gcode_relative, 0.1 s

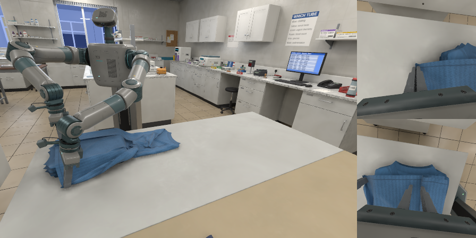R 641 34 89, 0 0 -100, -82 -58 0, 28. L 819 188 16, 11 -19 -98, -65 -76 7, 3. Base. Camera 1290 721 555, -91 -15 -38, -18 98 4

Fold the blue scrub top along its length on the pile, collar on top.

T1 G91 G1 X-1.3 Y1.7 Z8.7
T2 G91 G1 X0.0 Y0.0 Z0.0 A0.0 B0.0 C0.0 S4.4
